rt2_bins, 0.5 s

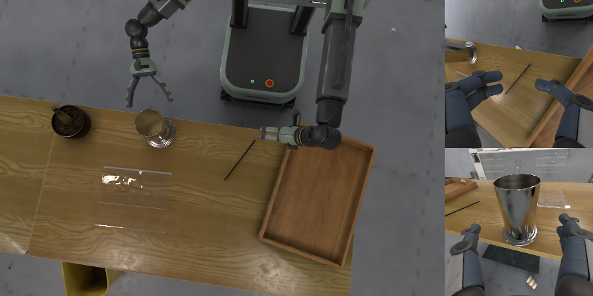R 569 -422 872, 90 26 -34, 28 -96 0, 126, tips 0 -75 146, 12 74 147, -12 74 147. L 642 20 904, -12 -51 -85, -10 86 -51, 47, tips 0 33 130, 12 -32 130, -12 -32 130. Camera 861 -90 1922, -15 -4 -99, -14 99 -2

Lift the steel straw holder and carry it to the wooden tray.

0 128 128 128 128 128 128 0 128 128 128 128 128 128 128 128 128 134 104 105 174 105 76 159 128 128 128 128 128 128 128 128 128
